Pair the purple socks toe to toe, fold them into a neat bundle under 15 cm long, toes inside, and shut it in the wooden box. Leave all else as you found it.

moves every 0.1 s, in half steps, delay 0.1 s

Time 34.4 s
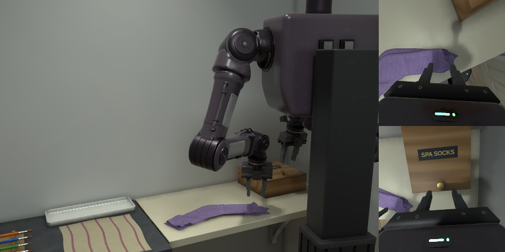C511 R602614623489597522591500542050e647575532 L561635580502599515599501485043e511569496

hold
hold
hold
hold
hold
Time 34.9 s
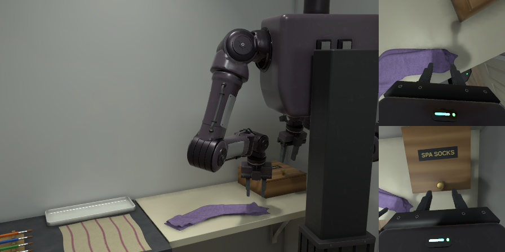C511 R601614623490597522591500542050e647575532 L560635580502599516599500485043e512569497

hold
hold
L493528498490492501500
L491556496482486501500
L494560495486488502500
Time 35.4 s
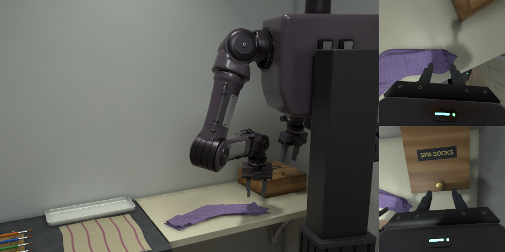C511 R601614623490597522591500542050e648575532 L560639580501599510599500489043e517571498

L497548497494494502500
L498534499498498501500
L499522496500500500488
L495510497500500500500
L491504496500500500490
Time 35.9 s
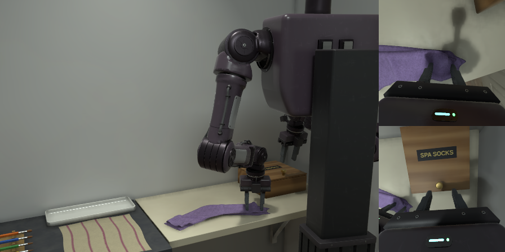C511 R601614623490597522591500542050e648575532 L559649580500600506600500493043e518572501

L489504499
L487504500500500500490
L487504498500500500490
L487504498500500500490
L487504498500500500490
